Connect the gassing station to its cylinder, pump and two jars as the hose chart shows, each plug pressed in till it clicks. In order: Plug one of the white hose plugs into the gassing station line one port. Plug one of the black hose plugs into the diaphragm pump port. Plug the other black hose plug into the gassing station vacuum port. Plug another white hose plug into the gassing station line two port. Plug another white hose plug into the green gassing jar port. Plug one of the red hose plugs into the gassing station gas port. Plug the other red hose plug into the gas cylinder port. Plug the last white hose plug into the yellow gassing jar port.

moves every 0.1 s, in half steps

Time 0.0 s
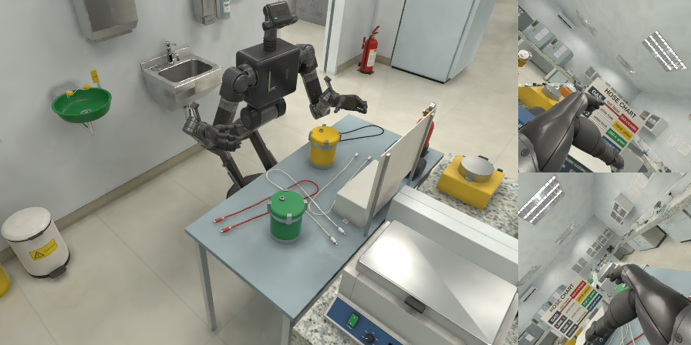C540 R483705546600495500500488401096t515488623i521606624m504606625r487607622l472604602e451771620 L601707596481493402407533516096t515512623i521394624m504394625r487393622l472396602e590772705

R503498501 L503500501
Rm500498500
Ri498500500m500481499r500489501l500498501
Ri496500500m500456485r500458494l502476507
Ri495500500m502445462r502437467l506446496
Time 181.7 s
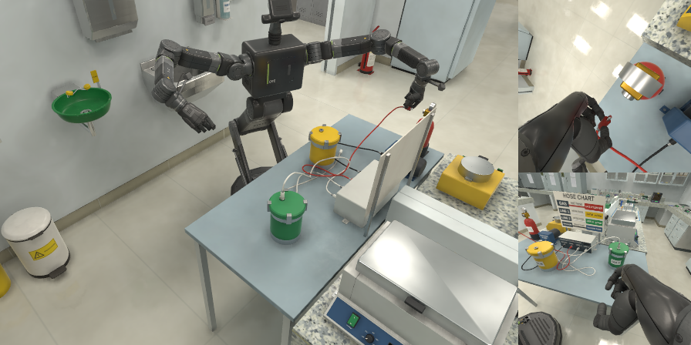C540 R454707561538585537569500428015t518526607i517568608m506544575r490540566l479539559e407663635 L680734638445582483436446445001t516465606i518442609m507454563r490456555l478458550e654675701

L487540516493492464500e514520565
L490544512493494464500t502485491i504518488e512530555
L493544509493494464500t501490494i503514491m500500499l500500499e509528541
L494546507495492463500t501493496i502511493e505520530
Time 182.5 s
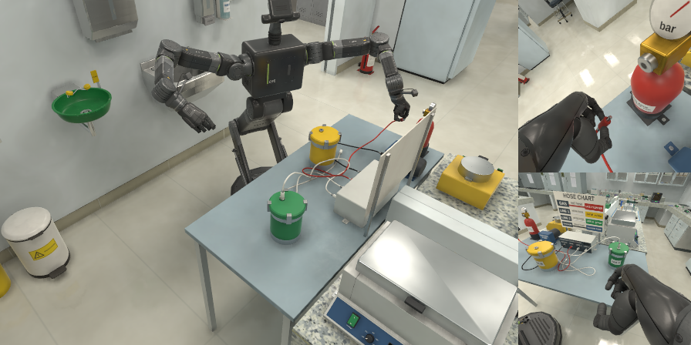C540 R454707561538585536569500428015t518526607i517568608m506544575r490540566l479539559e407663635 L679754641495596471422478442002t515466606i518442608m507455562r490456555l478458550e657685716

L498552505494492466500e505526492
Re499502498 L498556505494492466500e503532486
L498560505494494466500e502540482
L498562505495494468500e501544480
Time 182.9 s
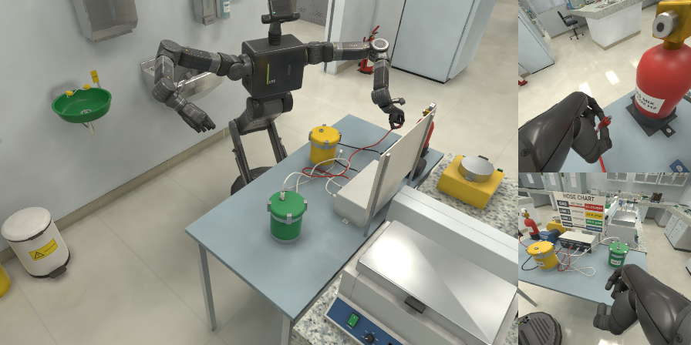C540 R454707561538585536569500427015t518526607i517568608m506544575r490540566l479539559e407663635 L679766641519593468421495439002t515466606i518442608m507455562r490456555l478458551e658691714

L498566505496496478500e500542477
L500566504
L501558504
L501548504e497528492
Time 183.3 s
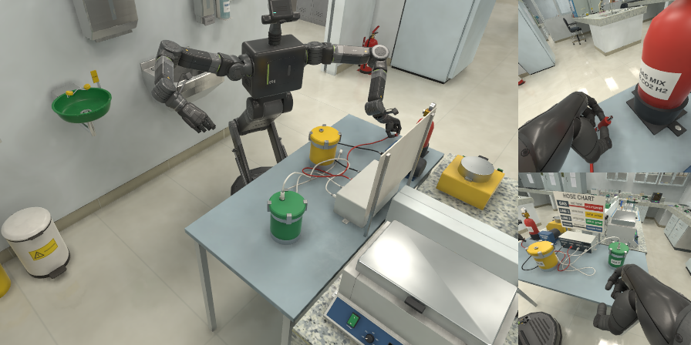C540 R454707561538585536569500427015t518526607i517568608m506544575r490540566l479539559e407664635 L680778642526591467422500437002t515466605i518442608m507455562r490456555l478458551e658698710

L499534503e498524494
L499522503e498516494
L500516500t501490495i503513492m500500501e499510498
L502512499t501491496i503512493e499506496
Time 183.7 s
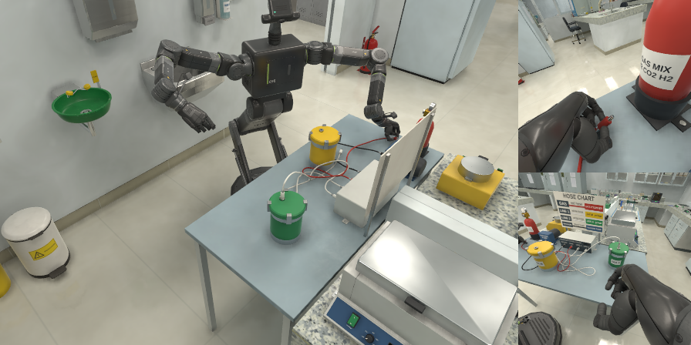C540 R454707561538585536569500427015t518526607i517568608m506544575r490540566l479539559e407663635 L679783642526591467422500437002t516465605i518442608m507455562r490456555l478458551e657702709

L501512502
L501506502t501489494i502514491
L501504502t502487493
Lt502485492i498516489
